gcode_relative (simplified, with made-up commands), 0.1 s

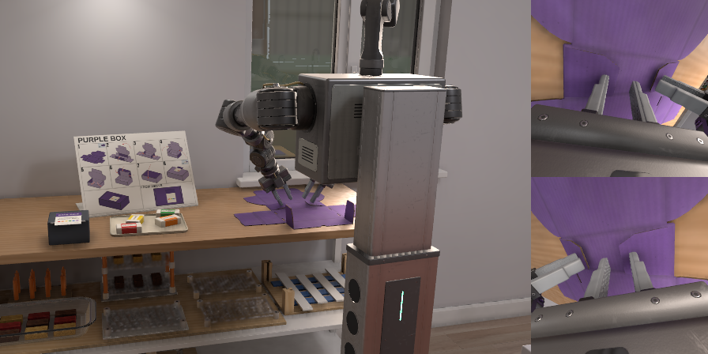R 634 -116 33, 8 48 -87, -2 -88 -48, 30. L 636 -16 33, 6 -48 -87, -3 -88 48, 32. Base. Camera -1327 832 647, 90 -35 -24, -36 -93 3

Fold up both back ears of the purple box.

T1 G91 G1 X-3.8 Y-12.8 Z14.1 A-2.5 B0.0 C0.0 S70.0
T2 G91 G1 X-2.0 Y12.9 Z13.7 A2.8 B-0.3 C-0.1 S72.0
